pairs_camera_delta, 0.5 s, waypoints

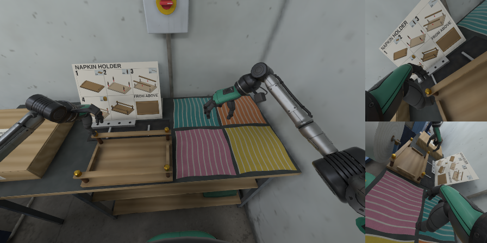R 150 -24 612, -1 69 73, -99 -11 8, 69, tips 15 4 124, 24 86 126, 6 90 125, -10 40 66, -21 39 60. L -349 20 592, -4 68 73, 7 73 -68, 50, tips 15 -14 124, 24 -79 125, 7 -79 125, -10 -40 66, -22 -39 59. Base. Head -4 44. Camera 593, 0 -69 -73

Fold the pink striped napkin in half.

R: position x=+20 y=+15 z=-2 rotation rx=-1.2 ry=+10.7 rz=+12.9 grip=-21 thumb thumb_x=+0 thumb_y=+17 thumb_z=-1 index index_x=-1 index_y=-11 index_z=-1 middle middle_x=+0 middle_y=-13 middle_z=-1 ring ring_x=+0 ring_y=+0 ring_z=-1 little little_x=+0 little_y=+0 little_z=-1 | L: position x=+89 y=+9 z=-15 rotation rx=+0.7 ry=+2.3 rz=-2.3 grip=+1 thumb thumb_x=+0 thumb_y=+0 thumb_z=+0 index index_x=+0 index_y=+0 index_z=+0 middle middle_x=+0 middle_y=+0 middle_z=+0 ring ring_x=+0 ring_y=+0 ring_z=-1 little little_x=+1 little_y=+0 little_z=-1 | base forward=+0 left=+0 turn_left=+0.0
